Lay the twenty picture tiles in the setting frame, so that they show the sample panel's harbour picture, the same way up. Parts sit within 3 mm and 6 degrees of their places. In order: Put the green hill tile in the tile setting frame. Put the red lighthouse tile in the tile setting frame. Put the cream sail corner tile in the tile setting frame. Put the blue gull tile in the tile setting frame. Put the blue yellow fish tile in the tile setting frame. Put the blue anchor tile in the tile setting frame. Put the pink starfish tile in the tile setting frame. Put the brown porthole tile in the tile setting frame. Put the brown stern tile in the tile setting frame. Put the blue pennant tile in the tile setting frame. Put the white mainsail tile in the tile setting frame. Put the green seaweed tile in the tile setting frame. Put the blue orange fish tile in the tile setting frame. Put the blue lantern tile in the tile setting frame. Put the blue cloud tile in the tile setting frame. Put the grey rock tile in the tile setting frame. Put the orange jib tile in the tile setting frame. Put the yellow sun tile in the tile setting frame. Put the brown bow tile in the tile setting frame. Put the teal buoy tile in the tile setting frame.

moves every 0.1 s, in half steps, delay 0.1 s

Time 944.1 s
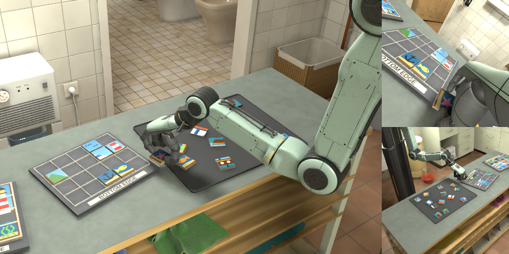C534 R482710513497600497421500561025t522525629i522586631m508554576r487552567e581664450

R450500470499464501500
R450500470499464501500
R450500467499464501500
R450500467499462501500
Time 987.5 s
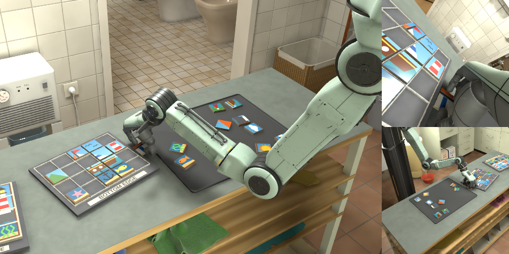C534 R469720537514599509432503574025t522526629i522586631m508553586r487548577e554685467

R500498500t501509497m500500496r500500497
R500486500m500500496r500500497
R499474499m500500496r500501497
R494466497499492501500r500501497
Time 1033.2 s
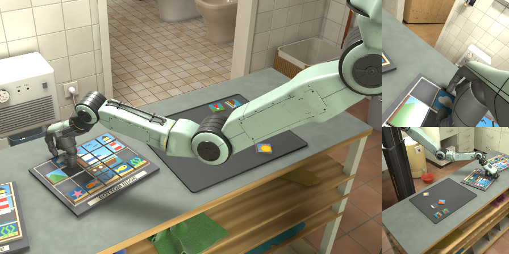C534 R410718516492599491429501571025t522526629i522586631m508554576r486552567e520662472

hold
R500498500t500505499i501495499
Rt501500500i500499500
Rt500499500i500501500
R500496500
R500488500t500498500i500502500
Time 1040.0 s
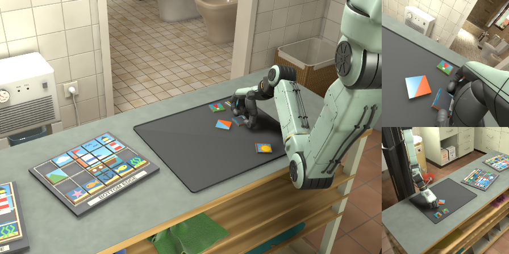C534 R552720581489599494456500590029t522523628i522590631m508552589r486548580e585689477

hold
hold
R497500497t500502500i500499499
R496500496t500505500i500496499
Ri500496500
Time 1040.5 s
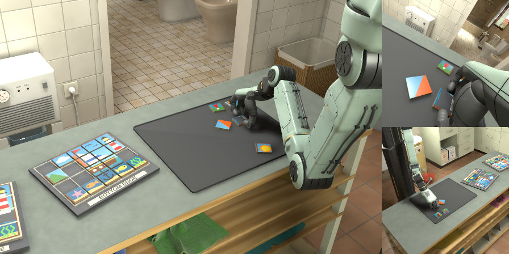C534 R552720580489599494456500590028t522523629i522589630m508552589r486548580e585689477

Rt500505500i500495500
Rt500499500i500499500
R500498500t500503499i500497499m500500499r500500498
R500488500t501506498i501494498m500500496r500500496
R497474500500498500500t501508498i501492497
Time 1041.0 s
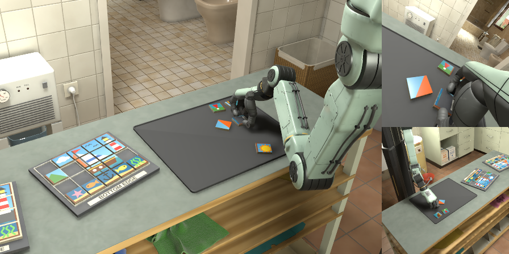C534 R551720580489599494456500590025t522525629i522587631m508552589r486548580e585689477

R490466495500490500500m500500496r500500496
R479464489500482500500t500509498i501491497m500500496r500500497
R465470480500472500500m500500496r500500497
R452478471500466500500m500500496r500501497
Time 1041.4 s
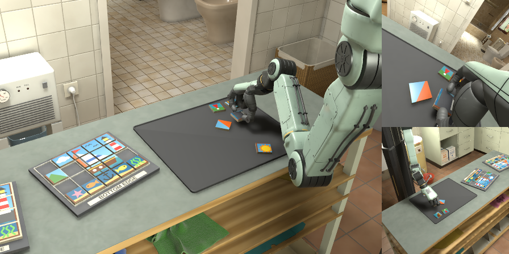C534 R549713579490599494450500586025t522526629i522587630m508553584r486548575e584688479

R441486465499464501500m500500496r500501497
R432492462499464501500
R430496459499462501500m500500497r500501497
R431498460500462500500
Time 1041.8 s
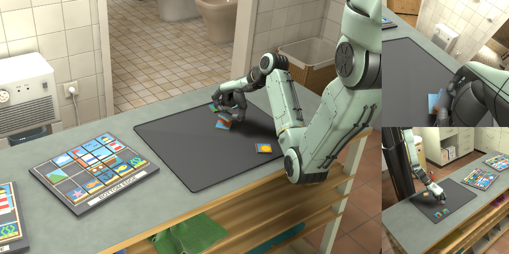C534 R537710571492599491428500570025t522526629i522587630m508553579r486549571e582687481

R431500460500462500500m500501498r500501497
R430500459499464501500
R431500460499464501500m500501498r500502498
R431500460499462501500
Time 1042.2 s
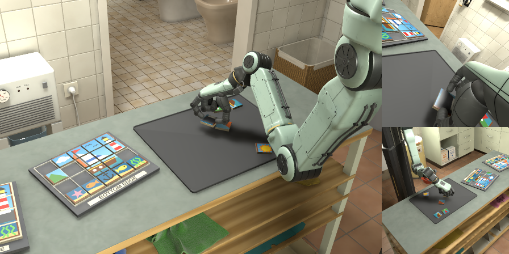C534 R521710562495599489411500546025t522526629i522587630m508553577r486550568e577686483

R431500458499462501500
R430498459500464500500
R431498460500464500500
R431498460499464501500
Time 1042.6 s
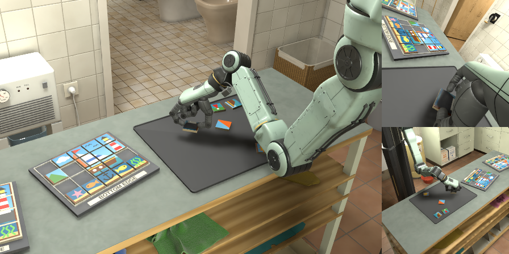C534 R506710553499599488402501519025t522526629i522587630m508554575r486552567e570684486

R432500459499464501500
R430500459499464501500
R430500459499464501500
R431498458501464501500
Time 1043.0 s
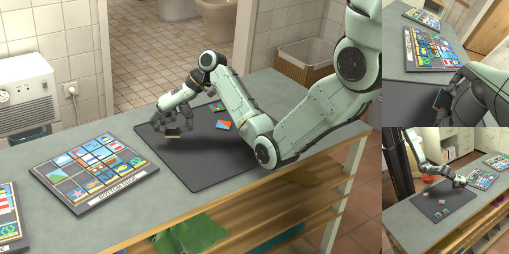C534 R490710544502599488400501491025t522526629i522586630m508554575r486552567e561680489

R432498459501462501500
R432500459499462501500
R431502460499464501500
R431504460500464500500
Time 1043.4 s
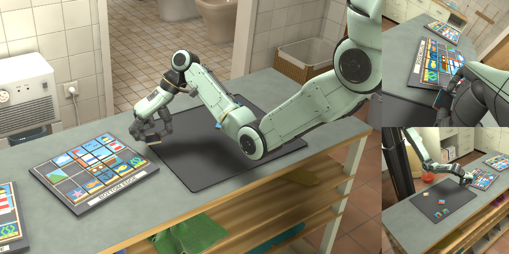C534 R475710535505599489407501462025t522526629i522586630m508554575r486552567e550674493

R438508462500464500500
R448510467500466503500
R461512476500472503500
R475512485500478500500
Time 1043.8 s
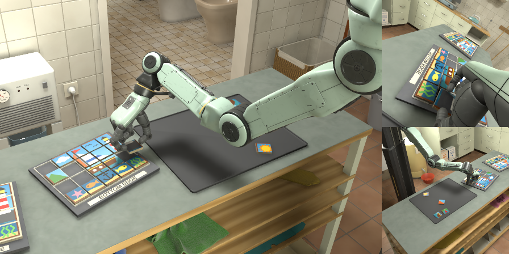C534 R461712527508599491422501438025t522526629i522587630m508554575r486552567e538665495

R488508492500488500500
hold
hold
hold
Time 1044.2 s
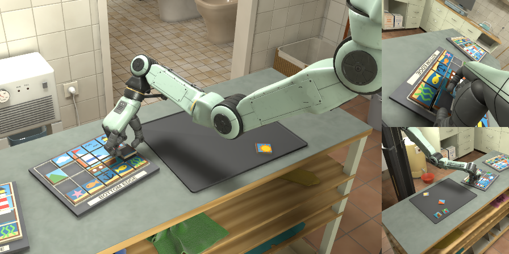C534 R458714525509599491429501430025t522526629i522586630m508554575r486552567e533661496

R501508501
R500516503
R500516503
R500510500
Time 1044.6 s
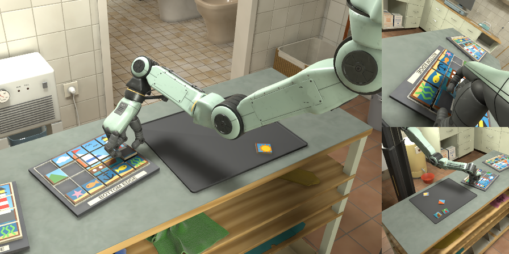C534 R458716525509599491428500430025t522526629i522586630m508554575r486552567e534661496

R501506499
hold
hold
Rt500507498i501494498
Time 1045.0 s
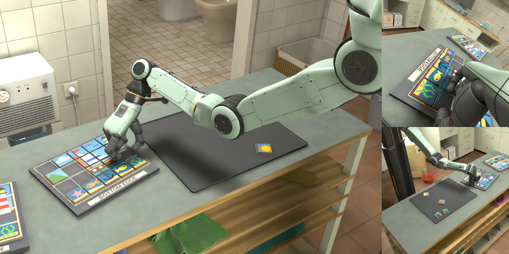C534 R458717525509599491428500430025t522526629i522587630m508554575r486552567e534661496

R500498500t500502499i500498499
Rt500499500i500501500
R500496500
R500490500t500498500i500501500
R501482501t500497500i500503500m500499504r500498504
R512476508500506500500m500499507r500497507
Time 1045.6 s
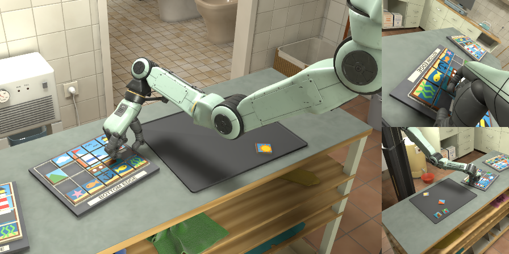C534 R458716525509599492428500430026t522525629i522587630m508554575r486552567e534661496

R526476517500514500500m500501508r500497509
R546482526500522500500m500500507r500498508
R561486536499528499500m500500507
R575492546499530499500r500500503
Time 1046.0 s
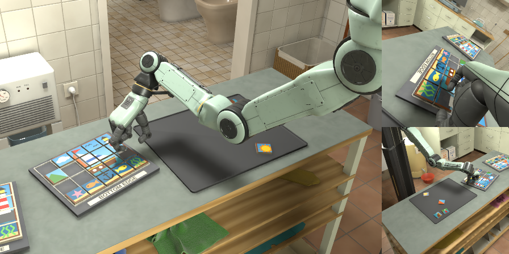C534 R463711529508599491422501438030t522522629i522590630m508554584r486548576e539665496

R583496552500530500500m499500504r500500502
R586498552500530500500
R586500552499530499500
R586502552499530499500
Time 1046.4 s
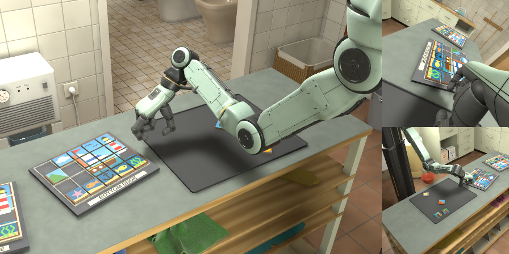C534 R481710539505599489409500458030t522522629i522590630m508553589r486548579e552673495

R586500552500530500500
R586500552501528499500
R586500552501528499500
R586500552499530499500
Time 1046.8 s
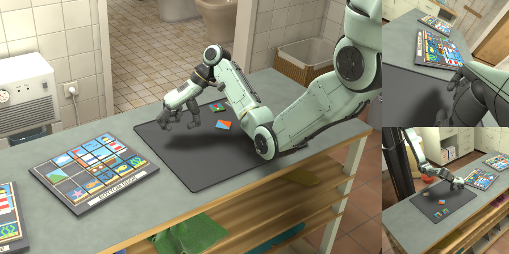C534 R500710551502599488402500480030t522522629i522590630m507553590r486548580e564678495

R586502552499530499500
R586506552501530499500
R584510550501530499500
R577516546501530499500
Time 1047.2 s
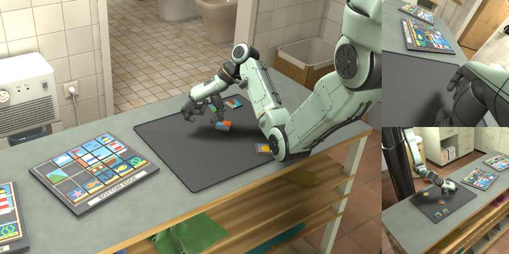C534 R519710562499599487400499503030t522522629i522590630m507553590r486548580e574680495

R565520541501528499500
R548524529501522499500
R532526520501518499500
R514526509
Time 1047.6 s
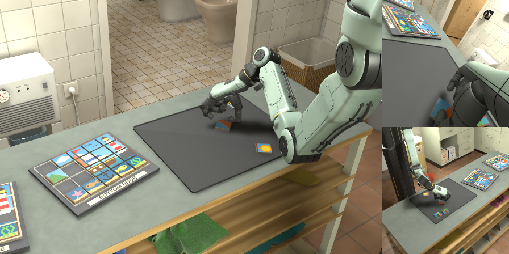C534 R534715571497599488403500524030t522522629i522590630m507553590r486548580e580681494

R503524500
R500518500500500500500
R500510500
R500504500
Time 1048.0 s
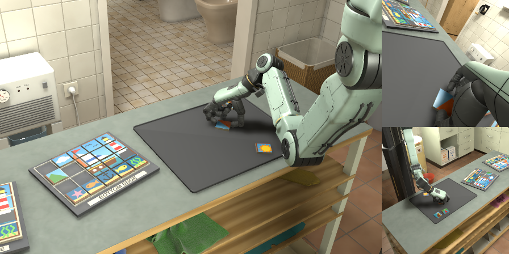C534 R536720572496599488404500528030t522522629i522590630m507553590r486548580e581682492

hold
hold
hold
R499498499t500503500i500497500
R499498496t500505500i500495500
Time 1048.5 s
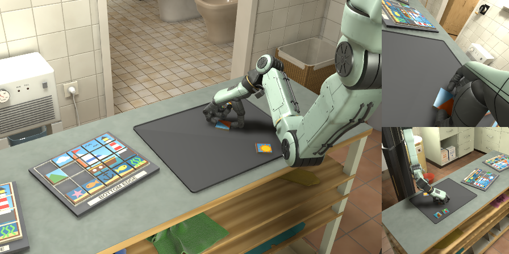C534 R536720572496599488404500528030t522522629i522590630m507553590r486548580e581682492

hold
R499500499i501495500
Rt500501499i500498499
R500498500t501504498i501495498m501499497r500501498
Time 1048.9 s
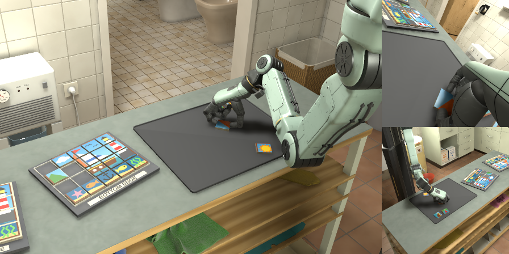C534 R536720572496599488404500528025t522525630i522586631m507553590r486548580e581682492

R500486500t501508497i501493497m501500496r500500496
R497474500i501492497
R488466492500502500500t500509497i501491497m500500496r500500496
R471466483499506499500m500500496r500500497
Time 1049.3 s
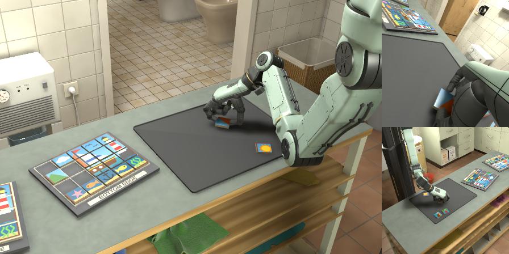C534 R535716572496599488404500529025t523525629i522586630m508553586r486548576e581682492

R450472472500508500500r500500497
R435478462500510500500m500500496r500501497
R423486454500510500500
R411492451500510500500m500500496r500501497
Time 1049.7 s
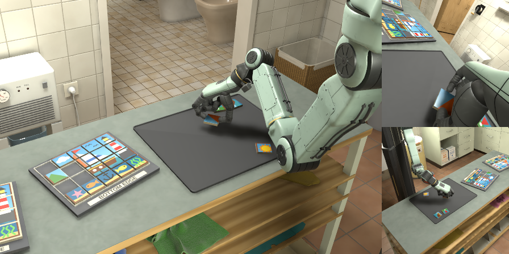C534 R523710565496599489406500535025t523525629i522586631m508553581r486549572e578684489

R407496447500510500500
R407500447499510501500t500509498m500500497r500501497
R407500447500512503500
R407500447501512501500m500501498r500501498
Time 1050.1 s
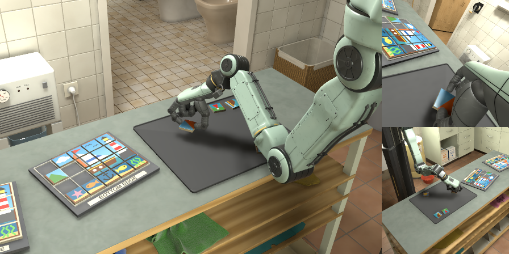C534 R503710553495599488409501543025t523525629i522586631m508553577r486550569e571686481

R407500447500510500500
R407500447500510500500
R407498449500510503500
R409498448500510503500
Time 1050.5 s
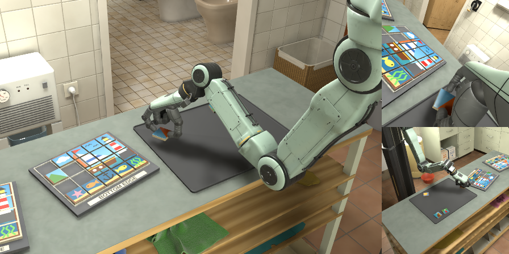C534 R482710541495599489413501550025t523525629i522586631m508554576r486551568e565686476

R407500447501512501500
R407500447501512501500
R407500447500510500500
R407498447500510500500
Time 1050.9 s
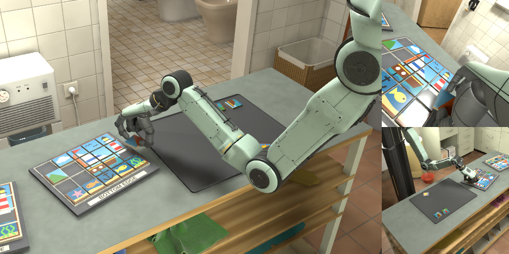C534 R461710530493599490418500557025t523525629i522586631m508554576r486551568e556685472

R409498448500510503500
R409500448500510503500
R407502447501512501500
R409504448501512501500
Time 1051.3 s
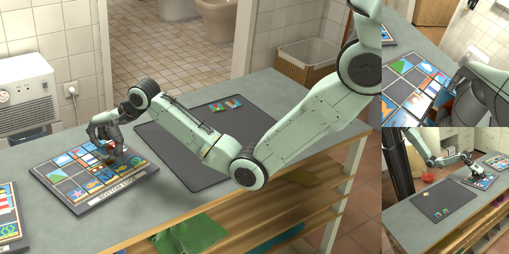C534 R440710518493599490423501564025t523525629i522586631m508554576r486551568e544681470

R417508454501510501500
R429512462501510501500
R449514471500508500500
R468512480499506501500
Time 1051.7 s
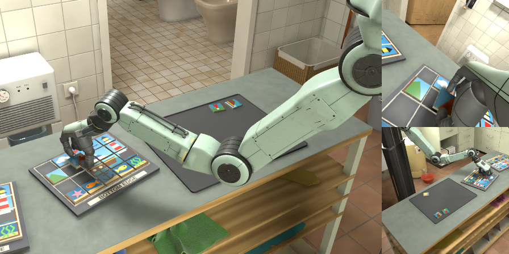C534 R423712508492599491428500570025t523525629i522586631m508554576r486551568e532674466

R485506492500504503500
R496504498
R500500500
hold
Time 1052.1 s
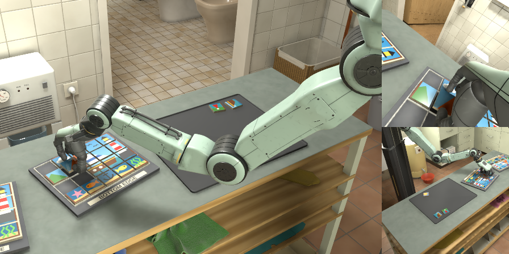C534 R419714507491599491430500572025t523525629i522586631m508554576r486551568e529672465

hold
R501508501
R501516501500498500500
R500518500
R500512500
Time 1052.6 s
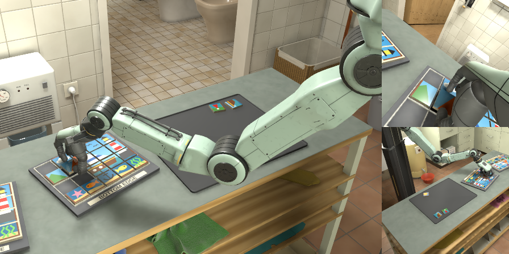C534 R419716507491599491430500571025t523525629i522586631m508554576r486551568e529673465

R500506500
hold
hold
R500498500t499507498i501493498r500501500
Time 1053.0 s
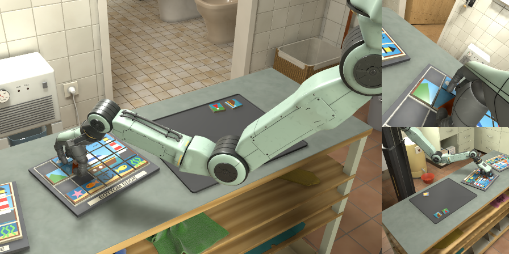C534 R419717507491599491429500571025t523525629i522586631m508554576r486551568e530673465

Rt500502499i501498499
Rt500499500i500501500r500499500
R500496500r500499500
R500488500t500498500i499501500
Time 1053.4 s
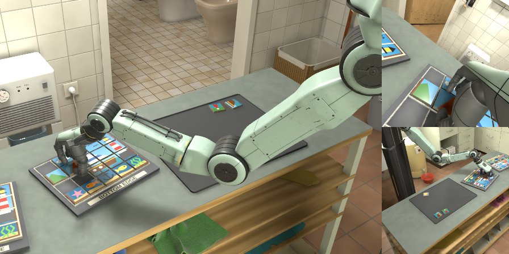C534 R419717507491599491429500571025t522525629i523586631m508554576r486551568e530673465

R503480500t500497500i500503500m500499504r500499503
R514478503500504500500i500503500m500499507r500499506
R531478507499508499500m500500507r500500508
R552480512500510497500m500500507r500499507
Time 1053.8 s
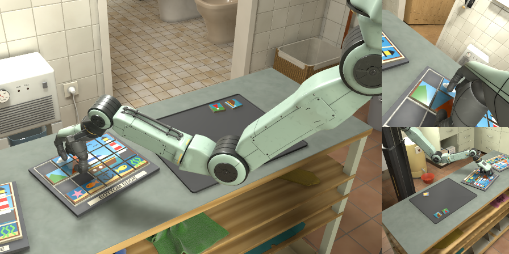C534 R421714507491599491430500572029t522522629i522589631m508553579r486549570e530673465

R570484517501512499500m500500507r500499506
R586492519501514499500
R597496522500516497500
R601498524500516497500r500500501
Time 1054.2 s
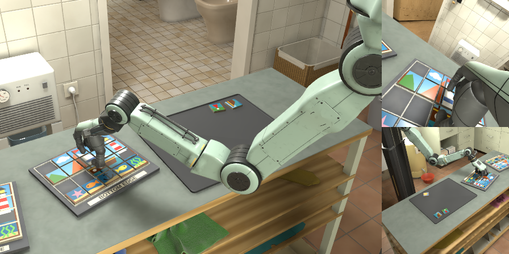C534 R435710510490599493437499578030t522522629i522590631m508553588r486548578e540680464

R601500524500514497500m500500501
R601502524500514497500
R602502525500514497500
R601502524500514497500
